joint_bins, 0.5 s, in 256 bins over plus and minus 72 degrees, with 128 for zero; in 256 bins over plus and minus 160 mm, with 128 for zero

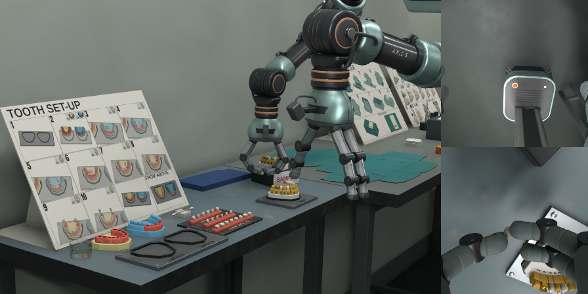R joints -38 50 105 43 -62 -130, 235 -446 870, 0 0 -100, -79 61 0, 6, tips 0 -15 130, 12 4 130, -12 12 130. L joints 32 -12 73 -11 -105 94, 572 144 1020, 0 0 -100, 0 -100 0, 126, tips 0 75 145, 12 -74 147, -12 -74 147. Torso joints 905. Base. Camera 1363 995 1293, -56 -81 -19, -83 56 2

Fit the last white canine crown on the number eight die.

124 127 137 123 125 135 6 128 128 128 128 128 128 128 128 128 128 128 128 128 128 128 255 128 128 128 128 128 128 128 128 128 128 128 128 128
